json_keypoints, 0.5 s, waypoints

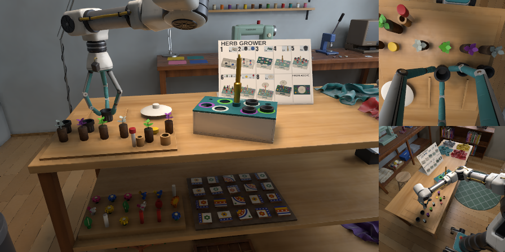R 595 -104 82, 0 0 -100, 44 90 0, 39, tips 0 -25 199, 23 13 199, -23 14 199. Base. Camera -301 -303 408, 91 -9 -41, -11 -99 -2
{"arm": {"points": [594.4, -104.4, 201.9, 581.5, -130.4, 81.8, 607.5, -77.3, 82.1], "thumb": [0.0, -24.7, 199.1], "index": [22.5, 13.4, 198.8], "middle": [-23.2, 13.7, 199.1]}, "base": [0.0, 0.0, 0.000]}

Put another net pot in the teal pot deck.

{"arm": {"points": [634.5, -249.7, 242.2, 625.0, -269.8, 122.2, 644.4, -230.0, 122.2], "thumb": [0.0, -17.9, 197.6], "index": [12.6, 7.7, 196.2], "middle": [-13.7, 8.3, 196.6]}}
